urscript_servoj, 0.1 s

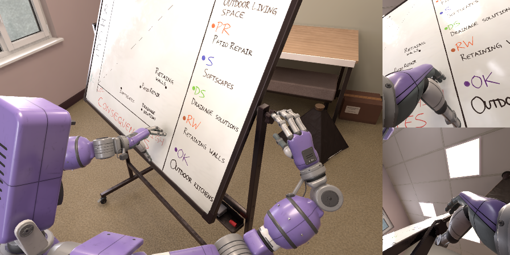R joints 72 47 33 56 128 -78 -74, 502 -513 1358, 81 58 6, -16 12 98, 68, tips 15 5 125, 21 89 125, 4 88 125, -12 89 122. L joints 105 27 -86 95 -152 37 -103, 630 -75 1111, 38 -46 -80, -79 28 -54, 96, tips 15 12 123, 21 -106 124, 4 -106 125, -13 -107 122. Torso joints 467. Camera -179 -448 1839, 78 21 -59, 23 -97 -4
servoj([1.2504, 0.8288, 0.5719, 0.9814, 2.2327, -1.3587, -1.2974]) # right
rq_move(74) # right
set_thumb([0.015, 0.005, 0.125]) # right
set_index([0.021, 0.089, 0.125]) # right
set_middle([0.004, 0.088, 0.125]) # right
set_ring([-0.012, 0.089, 0.122]) # right
servoj([1.8295, 0.4794, -1.4970, 1.6516, -2.6547, 0.6534, -1.7974]) # left
rq_move(0) # left
set_thumb([0.015, 0.012, 0.123]) # left
set_index([0.021, -0.106, 0.124]) # left
set_middle([0.004, -0.106, 0.125]) # left
set_ring([-0.013, -0.107, 0.122]) # left
set_torso([0.467])

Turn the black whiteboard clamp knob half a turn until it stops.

servoj([1.3354, 0.8280, 0.5029, 0.8979, 2.2088, -1.3619, -1.3036]) # right
rq_move(84) # right
set_thumb([0.015, 0.007, 0.125]) # right
set_index([0.021, 0.084, 0.125]) # right
set_middle([0.004, 0.084, 0.125]) # right
set_ring([-0.012, 0.085, 0.122]) # right
servoj([1.8218, 0.4299, -1.5029, 1.5701, -2.6558, 0.6215, -1.8091]) # left
